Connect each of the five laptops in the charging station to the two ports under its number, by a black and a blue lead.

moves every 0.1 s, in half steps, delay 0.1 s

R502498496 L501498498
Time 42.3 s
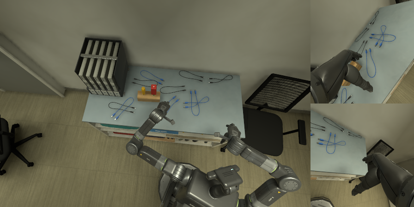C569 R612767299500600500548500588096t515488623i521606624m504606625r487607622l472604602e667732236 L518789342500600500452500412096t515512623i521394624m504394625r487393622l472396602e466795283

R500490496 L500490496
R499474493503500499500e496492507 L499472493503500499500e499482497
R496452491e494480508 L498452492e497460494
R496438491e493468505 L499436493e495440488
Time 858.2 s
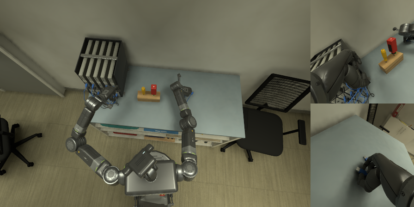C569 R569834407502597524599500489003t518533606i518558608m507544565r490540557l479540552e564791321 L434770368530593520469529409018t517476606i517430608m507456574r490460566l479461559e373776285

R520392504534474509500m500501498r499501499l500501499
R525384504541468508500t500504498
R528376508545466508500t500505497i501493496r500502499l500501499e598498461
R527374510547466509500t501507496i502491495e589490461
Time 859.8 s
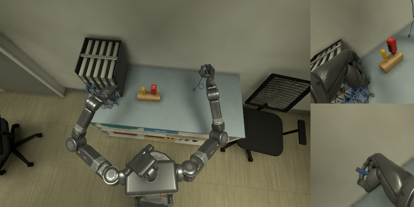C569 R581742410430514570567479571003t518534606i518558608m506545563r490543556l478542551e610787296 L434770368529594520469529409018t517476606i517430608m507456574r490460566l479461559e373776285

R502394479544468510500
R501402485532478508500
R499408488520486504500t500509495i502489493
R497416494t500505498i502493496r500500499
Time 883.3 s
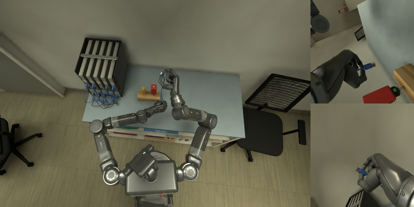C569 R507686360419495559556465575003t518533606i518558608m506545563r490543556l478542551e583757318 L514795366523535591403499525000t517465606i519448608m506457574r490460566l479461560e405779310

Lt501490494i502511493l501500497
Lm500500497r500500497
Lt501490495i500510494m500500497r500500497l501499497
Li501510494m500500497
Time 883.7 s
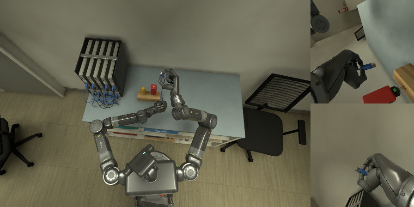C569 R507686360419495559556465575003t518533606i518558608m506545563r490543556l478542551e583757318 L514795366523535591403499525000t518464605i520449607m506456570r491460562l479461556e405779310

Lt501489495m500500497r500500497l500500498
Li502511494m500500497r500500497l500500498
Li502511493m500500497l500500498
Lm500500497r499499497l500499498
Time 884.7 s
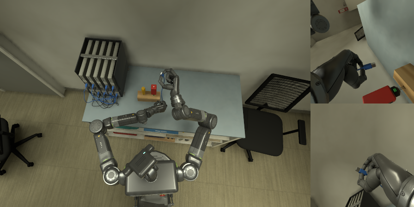C569 R507686360419495559556465575003t518533606i518558608m506545563r490543556l478542551e583757318 L514795366523535591403499525000t518464606i520449607m506455563r490458556l478458551e405779310

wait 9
R501500498 L499498497497500501500
R515516501498500499500 L498494492486498501500e503470504
R534534504495498497500 L498490487474494502500
R559560509491496495500 L500484484461490502500
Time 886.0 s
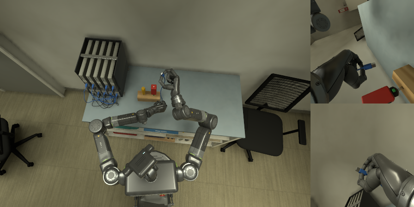C569 R509689361419496558556465575003t518533606i518558608m506545563r490543556l478542551e586759317 L513795365521542588403501523000t518464606i520449607m506455563r490458556l478458551e405775311

R578580512489494492500e585560455 L501482480449488502500
R584594513487494491500e595568442 L501480478444486504500
R579600513487494491500e591562431 L499480477442486503500
R569608512485494490500t499504498i501494497 L496482478442486503500
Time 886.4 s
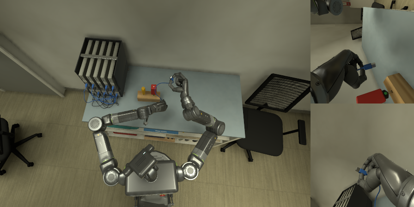C569 R525707364417505556552469580003t518533606i518558608m506545563r490543556l478542551e602771306 L513793361513571570401505514000t518464606i520449607m506455563r490458556l478458551e408763312

R556612510483492489500 L495482479442486503500
R545618508483492489500 L496484478442486503500
R536622508483492489500e559536420 L498484478442486503500
R516622513489488483500 L497486480442486503500
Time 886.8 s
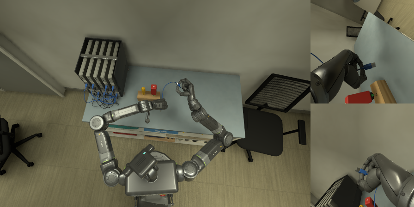C569 R535733366415518549545475586003t517533606i518558608m506545563r490543556l478542551e615781292 L513791355506594535400506501000t518464606i520449607m506455563r490458556l478458551e413759313

R494614520498482474500 L497484480442486503500
R454588530514474465500t500505497i501493496 L492486480441486505500e534496509
R426554537527468458500 L484488478442486503500e526496507
R416526534531470462500t501506497i502492496 L456492472451488503500e490502497
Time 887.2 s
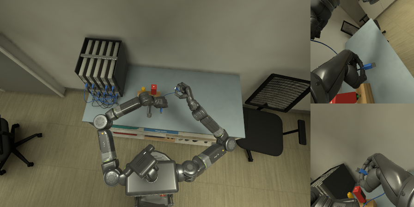C569 R526749372413534537522458588003t517533606i518558608m506545563r490543556l478542551e616785289 L511789350502600497401502490000t518464606i520449607m506455563r490458556l478458551e419758315

R432510525527478471500t501507496i502491495 L423494466465492502500e450510487
R460502511516488483500t501509495i502490494 L393500459483496502500e411514471
Rt500507496i501491495 L379502456e395516460
Rt500504498i501494497 L375500454e390514448
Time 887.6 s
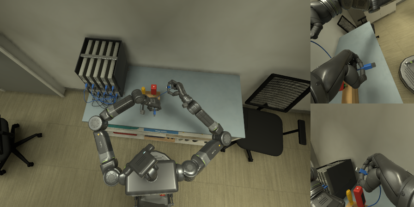C569 R520750374414539534510448585003t517533606i518558608m506545563r490543556l478542551e612784295 L494789343502599486401500487000t518464606i520449607m506455563r490458556l478458551e404760310

L384502458500500500500e400514445
L406502468
L433502478
L464500487
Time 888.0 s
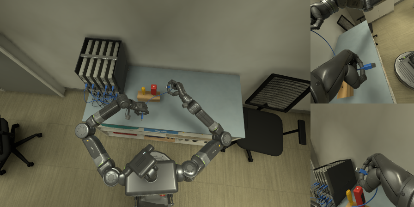C569 R520750374414539534510448585003t517533606i519558608m506545563r490543556l478542551e612784295 L475790337502599486401500487000t518464606i520449607m506455563r490458556l478458551e389762301

L485498494
hold
hold
hold
hold
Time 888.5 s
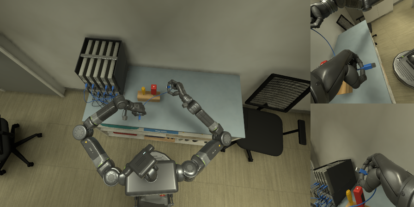C569 R520750374414539534510448585003t517533606i519558608m506545563r490543556l478542551e612784295 L474790337502599486401500487000t518464606i520449607m506455563r490458556l478458551e387763300

hold
R497498496
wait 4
B497505496
B493514489
B488525481
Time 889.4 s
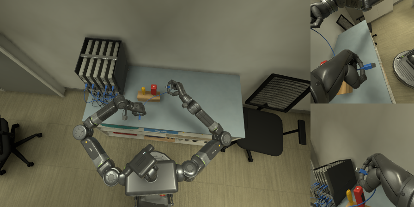C569 R520751374414539534511449585003t517533606i519558608m506545563r490543556l478542551e611784292 L474790336501599486401499488000t518464606i520449607m506455563r490458556l478458551e386763300

R489492492 B483536473
B479544467
B476552461
B474556458
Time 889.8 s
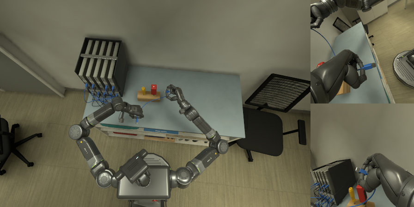C569 R516750362418539541518448584003t517533606i519558608m506545563r490543556l478542551e599784273 L467790329500599486400500496000t518464606i520449607m506455563r490458556l478458551e376763300

B472561454
B471562453
B471563452
B472562454
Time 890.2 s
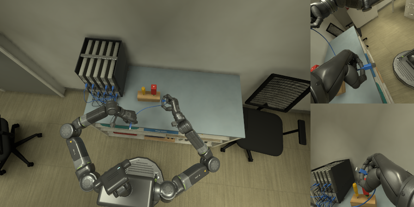C569 R508750344425539553530449580003t517533606i519558608m506545563r490543556l478542551e579784245 L455790318498599486401500511000t518464606i520449607m506455563r490458556l478458551e362763303

B474557457
B476551462
B479544466
B483535473
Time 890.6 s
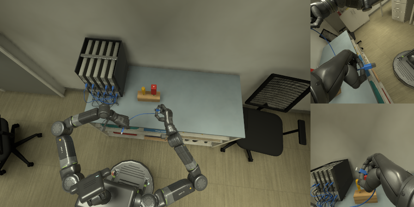C569 R500750332431539561538448577003t517533606i519558608m506545563r490543556l478542551e559784224 L444790312497599486402500521000t518464606i520449607m506455563r490458556l478458551e351763307

B487526480
B493516488
hold
hold
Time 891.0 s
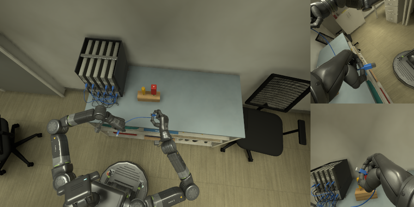C569 R496750326434539564542448574003t517533606i519558608m506545563r490543556l478542551e552784217 L439790309496599487403500526000t518464606i520449607m506455563r490458556l478458551e347763309

hold
hold
hold
hold
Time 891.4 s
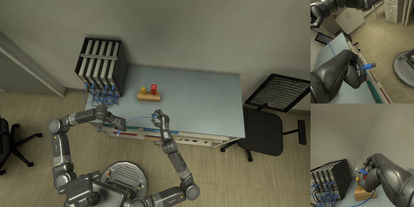C569 R497750326434539564542449575003t517533606i519558608m506545563r490543556l478542551e552784217 L441790309496599487403500526000t518464606i520449607m506455563r490458556l478458551e347763309

hold
hold
hold
Rt502504498
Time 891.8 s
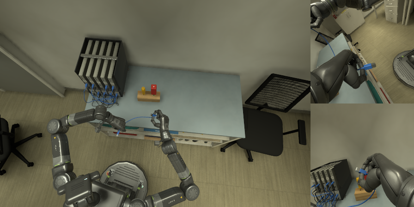C569 R497750326434539564542449575003t517533606i519558608m506545563r490543556l478542551e552784218 L440790309496599487403500526000t518464606i520449607m506455563r490458556l478458551e347763309

hold
hold
hold
hold
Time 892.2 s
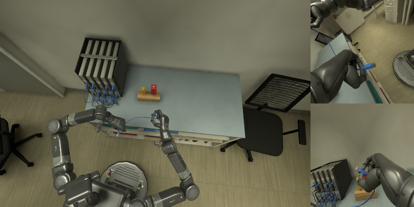C569 R497750326434539564542449575003t519533606i519558608m506545563r490543556l478542551e552784218 L440790309496599487403500526000t518464606i520449607m506455563r490458556l478458551e347763309

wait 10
Rt499504498
hold
hold
hold
